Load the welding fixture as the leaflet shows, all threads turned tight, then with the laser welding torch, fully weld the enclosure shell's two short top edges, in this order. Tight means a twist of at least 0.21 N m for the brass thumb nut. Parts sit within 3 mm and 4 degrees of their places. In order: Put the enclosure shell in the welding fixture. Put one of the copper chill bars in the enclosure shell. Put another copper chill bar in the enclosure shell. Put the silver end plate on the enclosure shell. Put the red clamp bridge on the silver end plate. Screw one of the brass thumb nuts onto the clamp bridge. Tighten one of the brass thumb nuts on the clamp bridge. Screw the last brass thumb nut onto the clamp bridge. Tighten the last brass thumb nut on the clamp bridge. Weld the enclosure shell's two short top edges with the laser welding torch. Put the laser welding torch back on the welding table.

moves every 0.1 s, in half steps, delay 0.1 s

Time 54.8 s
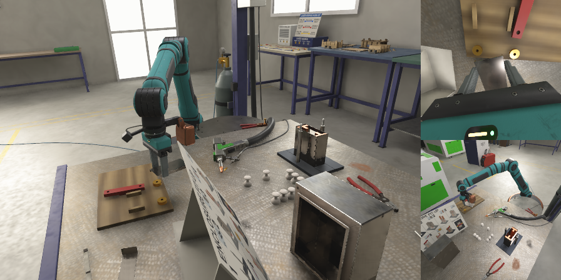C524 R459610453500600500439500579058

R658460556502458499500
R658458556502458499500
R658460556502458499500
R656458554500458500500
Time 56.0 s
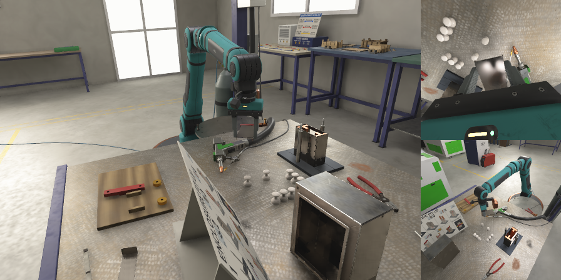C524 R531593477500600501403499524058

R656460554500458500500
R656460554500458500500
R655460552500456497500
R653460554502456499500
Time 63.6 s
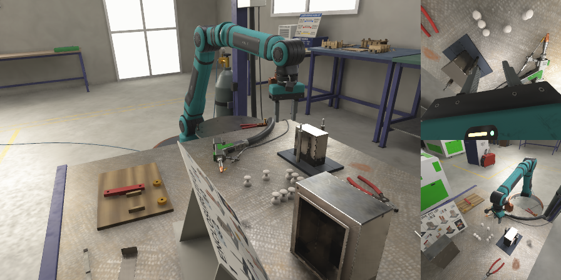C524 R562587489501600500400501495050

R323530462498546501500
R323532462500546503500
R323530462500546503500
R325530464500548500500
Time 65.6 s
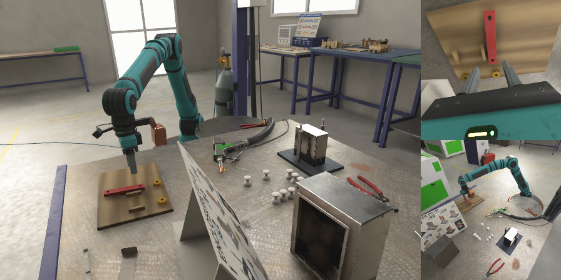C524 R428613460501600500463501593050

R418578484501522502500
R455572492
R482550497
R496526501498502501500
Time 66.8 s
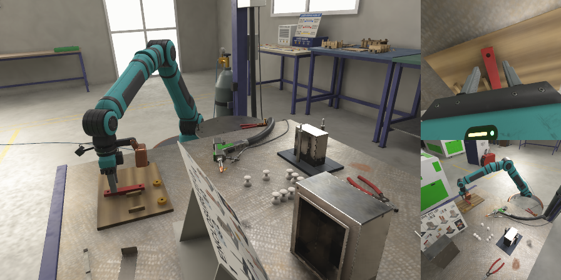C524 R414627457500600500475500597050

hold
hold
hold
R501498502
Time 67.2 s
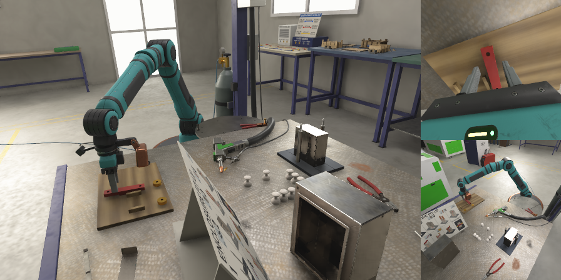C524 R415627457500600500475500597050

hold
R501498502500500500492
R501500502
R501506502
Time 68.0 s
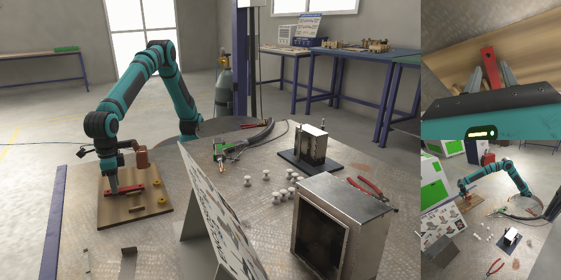C524 R415629457500600500475500597042

R500512503
R501512502
R501512502
R501512502
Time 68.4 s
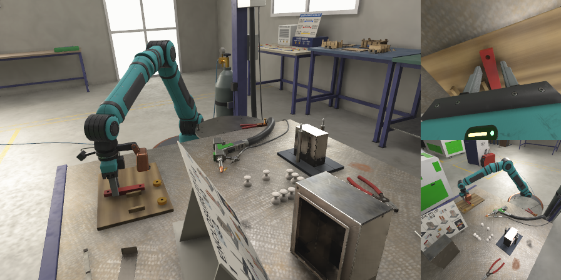C524 R414631457500600500475500597042

R501510502
hold
hold
hold
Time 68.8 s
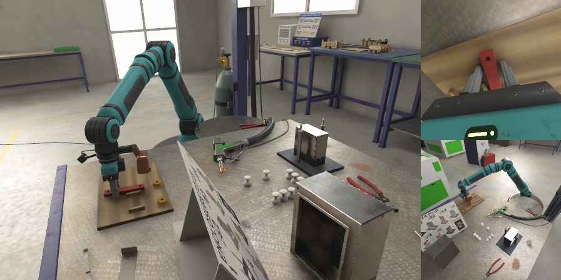C524 R415633457500600500475500597042

R501496502500500500460
R501496502500500500460
R501496502500500500473
hold
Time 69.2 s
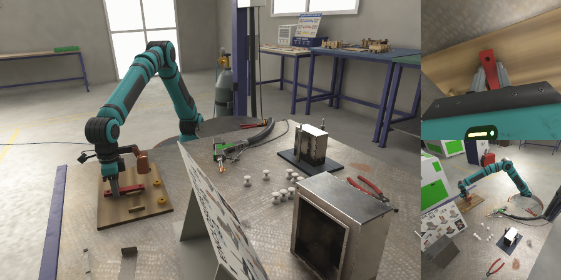C524 R415633457500600500475500597026

hold
hold
hold
hold
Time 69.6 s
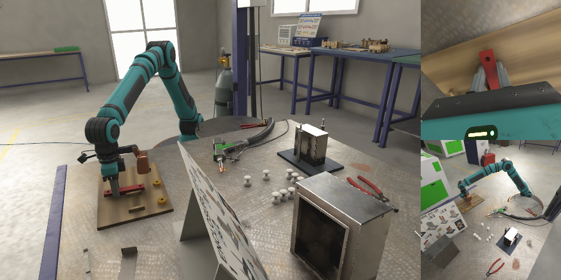C524 R415633457500600500475500597025

R503474503
R508448504
R528414509
R555394517500498500500
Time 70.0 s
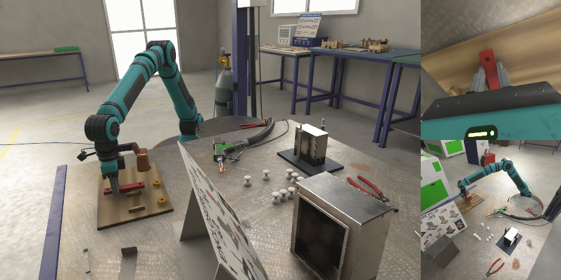C524 R415630457500600500475500597025

R594398527
R626416535500496500500
R649436542
R660448543500496500500
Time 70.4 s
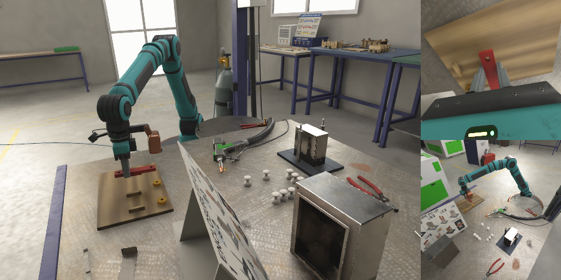C524 R432614462500600500473500596025

R664454545
R664454545499496498500
R664456548500496497500
R664456548
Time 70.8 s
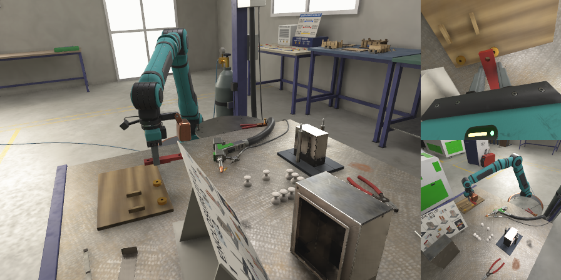C524 R457608468500600500472500596025

R666456546502496499500
R666456546500496500500
R666456546500496500500
R666456546499496498500
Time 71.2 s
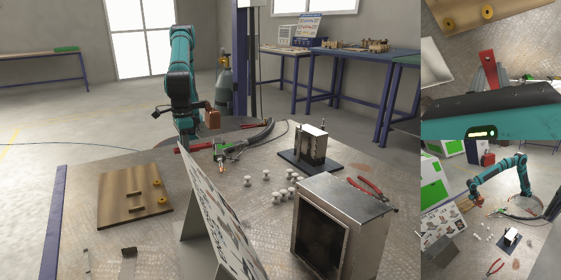C524 R482602475499600500470500595025

R664456545500496497500
R664456545500496497500
R664456545
R666458546500496500500
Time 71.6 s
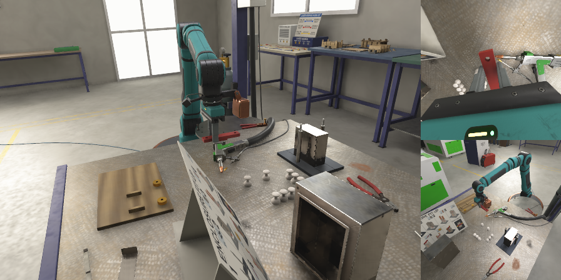C524 R507595481500600500468500595025

R666458546500496500500
R666456546
R664456545500496497500
R664456545500496497500
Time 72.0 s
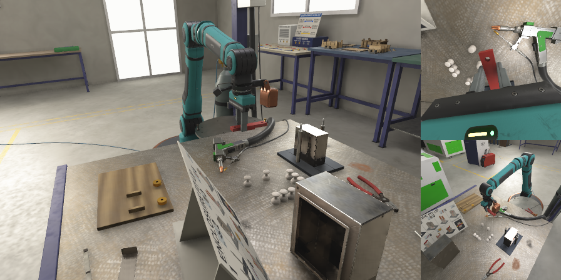C524 R529590487499600500466500594025

R664458545500496497500
R664458545502496499500
R664458545502496499500
R664458545
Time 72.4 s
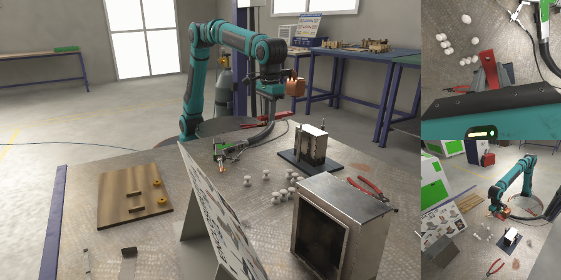C524 R554584494500600500464500593025

R663468543499496498500
R658484543499496498500
R633520537
R599554528
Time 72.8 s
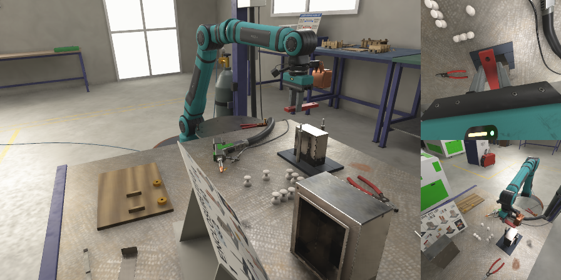C524 R579580500500600499463500593025

R559574516502498499500
R528572509
R509552505
hold
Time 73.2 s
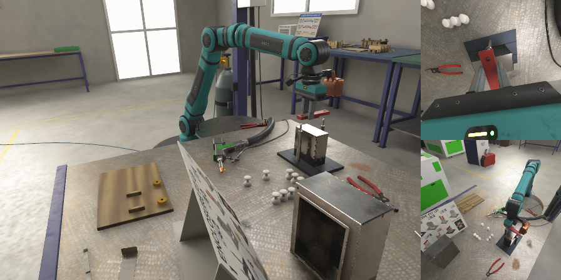C524 R590590503500600500462500592025

hold
hold
hold
hold
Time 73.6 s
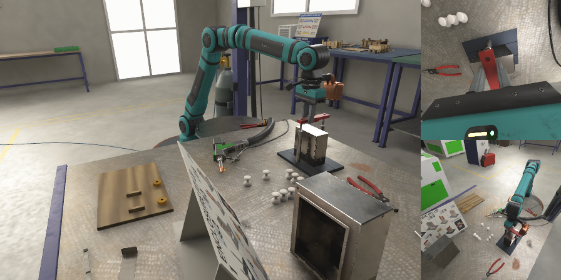C524 R590593503500600500461500592025

hold
R496496501
R494496499
hold
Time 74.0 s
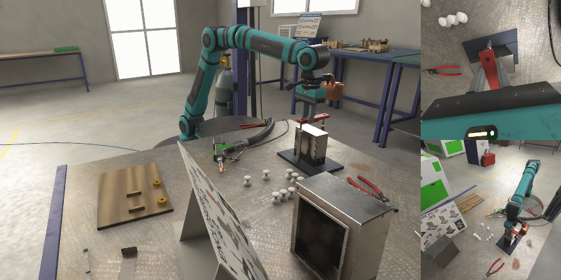C524 R590593503500600500461500592025

hold
hold
hold
R496498501
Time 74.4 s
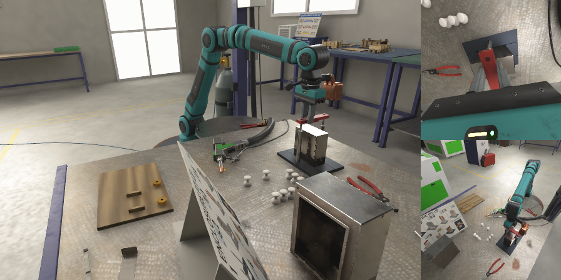C524 R589593503500600500461500592025

R496502501499500498500
R496506501
R497508503
R498510501
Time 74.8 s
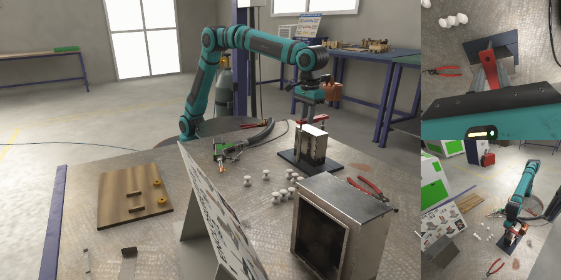C524 R589594503500600500461500592025

R498510501
R498510501
R497510503
R497510503
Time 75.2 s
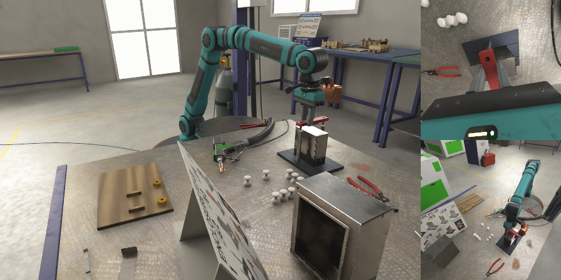C524 R589596503500600500461501592025

R497510503
R498510501
R497510500
R498510501
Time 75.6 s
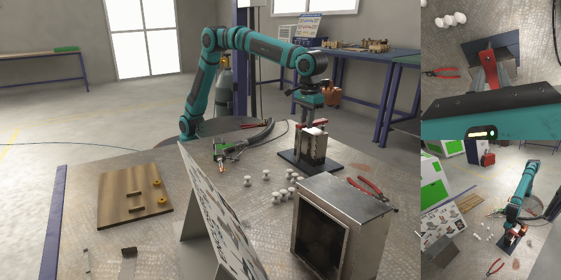C524 R589598503500600500461500592025

R498510501
R498510501
R498510501
R498510501
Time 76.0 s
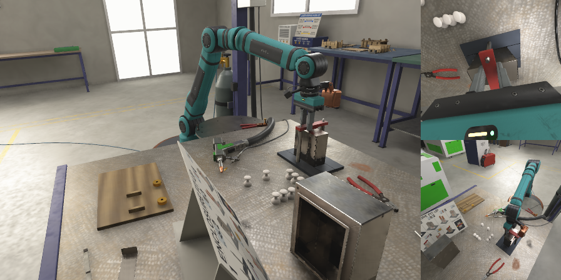C524 R589600503500600500461501592025

hold
hold
R498496501
hold
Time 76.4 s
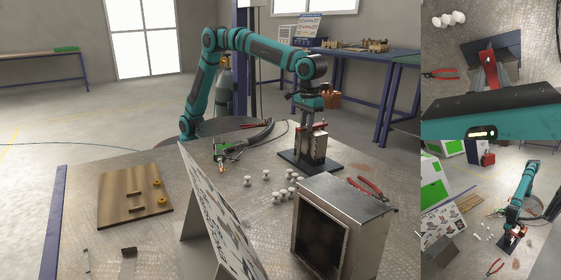C524 R589601503500600500461501592025

hold
hold
hold
hold
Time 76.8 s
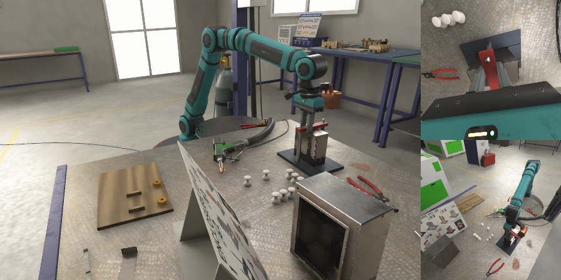C524 R589601503500600500461500592025

R496496501500500500513
hold
hold
R498498501
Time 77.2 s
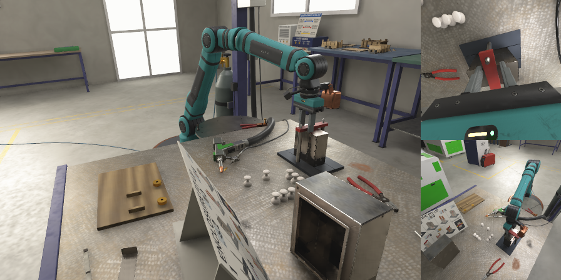C524 R589601503500600500461500592038

hold
hold
hold
R496474501
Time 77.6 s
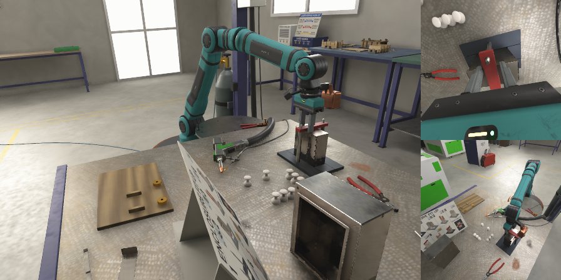C524 R589601503500600500461500592038

R493448501500500500514
R479418496
R457404491500498500500
R418418481500496500500
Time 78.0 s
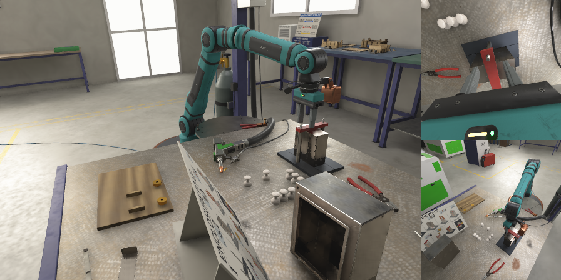C524 R588594503500600500461500592052

R381446473500494500500
R352484465500494500500
R336512462500494500500
R332530460500492500500
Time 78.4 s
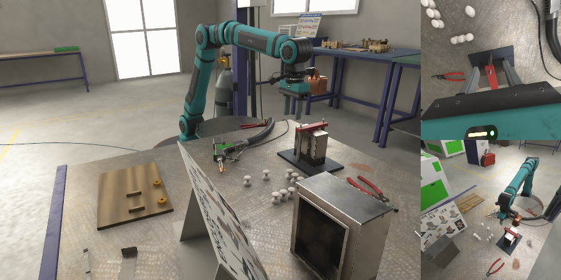C524 R567587498500600500458500591052

R329536460500492500500
R329538460500492500500
R329540460498492501500
R329540460498492501500
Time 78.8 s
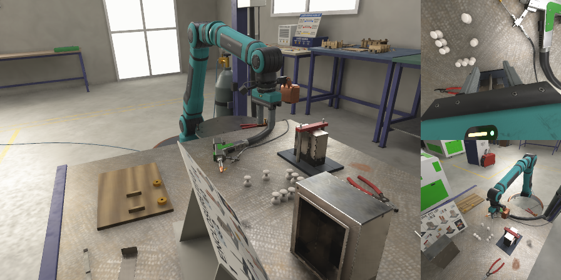C524 R545592492501600500455500589052

R329540460498492501500
R329540460500492503500
R331540462500492503500
R331538462500492503500
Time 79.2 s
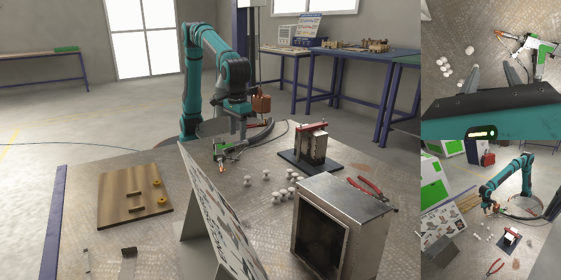C524 R519599486501600500451501587052

R332540460500492500500
R332540460500492500500
R331540459500492500500
R331540459498492501500
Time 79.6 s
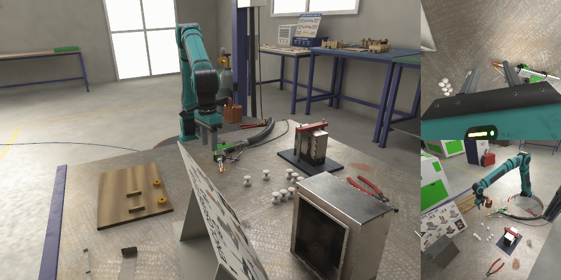C524 R493605480501600500447500585052

R329538460500492503500
R331538462500492503500
R335542461
R353556464498494501500
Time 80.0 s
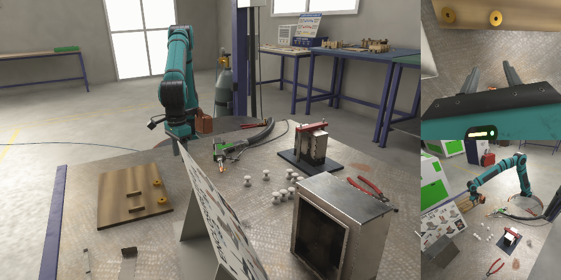C524 R467611473501600500444500583052

R377570471
R418576481498496501500
R454568491
R482548497
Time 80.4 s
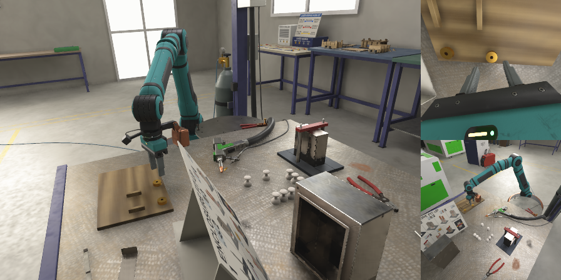C524 R448623469501600500441501581052

hold
hold
hold
hold
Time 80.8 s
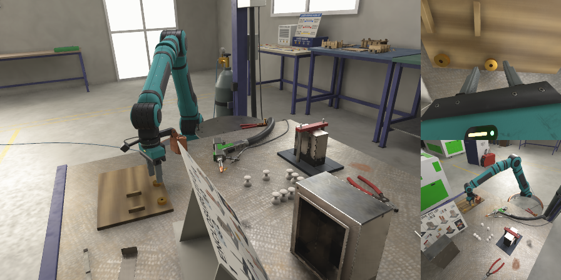C524 R447627468500600500441501581052

hold
hold
R505496503
hold
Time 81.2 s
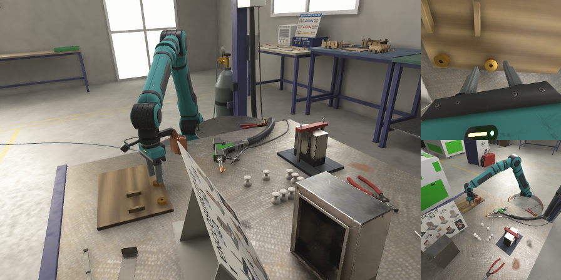C524 R447627468500600500441501581052

hold
hold
R501498502
hold
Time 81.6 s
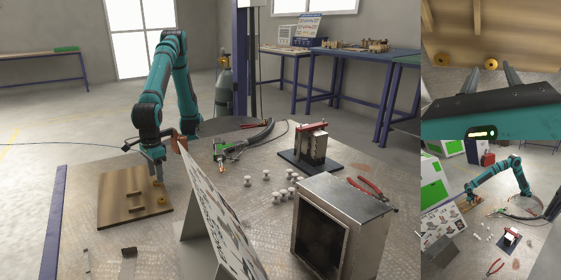C524 R448627469500600500441501581052

hold
R501498502500500500494
R501504502
R501508502501500502500
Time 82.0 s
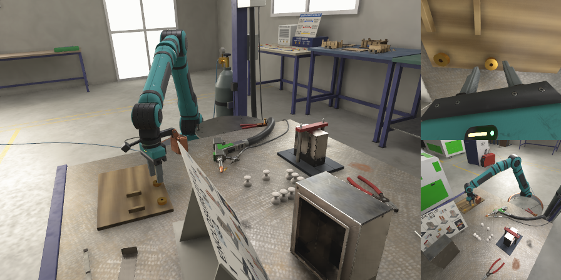C524 R448627469500600500441501581046

R500512503
R500512503
R501512504
R501514502
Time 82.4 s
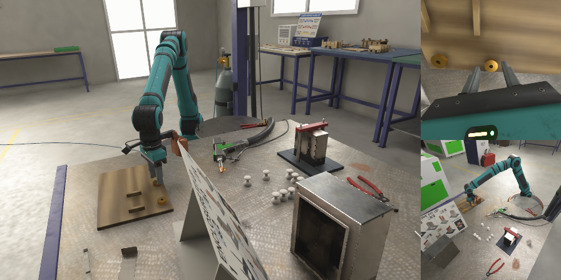C524 R448629469500600500441500581046

R501514502
R501514502
R501512502
R501512502
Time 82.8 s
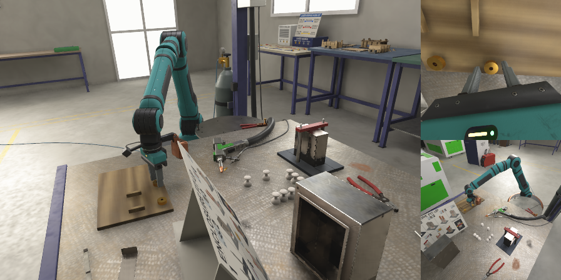C524 R448632469500600500441500581046

R501508502
hold
hold
R501496502500500500460
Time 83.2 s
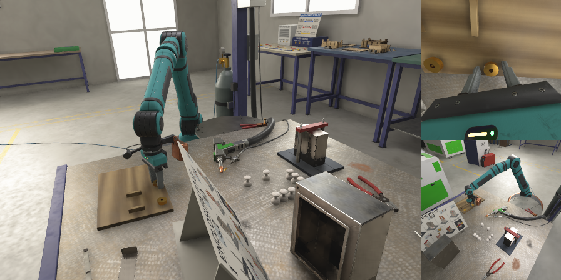C524 R448633469500600500441500581046

R501496502500500500460
R501496502500500500460
R501498502500500500490
R500496503500500500490
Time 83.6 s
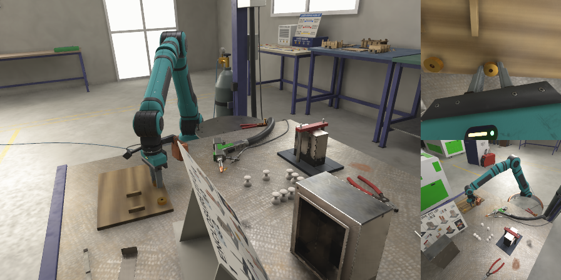C524 R448633469500600500441500581029

R500496503500500500490
hold
hold
hold
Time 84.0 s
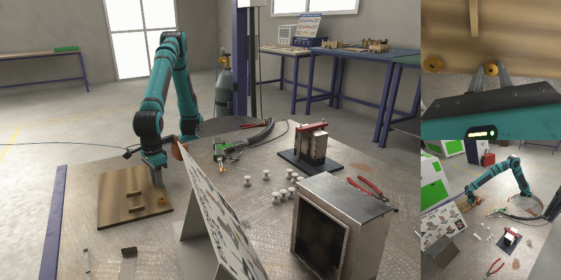C524 R448633469500600501441500581029

hold
R504474502
R508448504500498500500
R526416507500492500500
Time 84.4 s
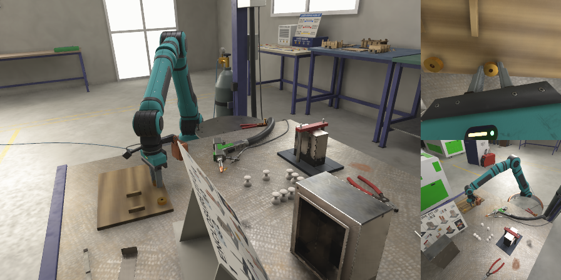C524 R448632469500600501441499581029

R553396514500486500500
R588398524500476500500
R622410530498466501500
R644430536500460500500
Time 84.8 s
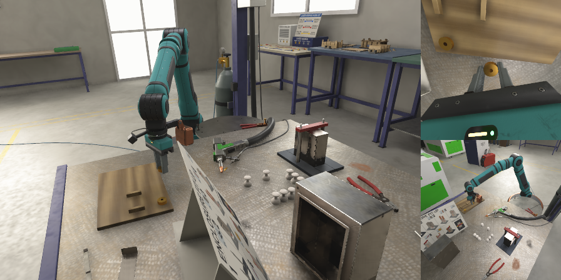C524 R456618471500600500435500576029

R657442538500456500500
R659448539500456500500
R661450540499456498500
R661450540499456498500
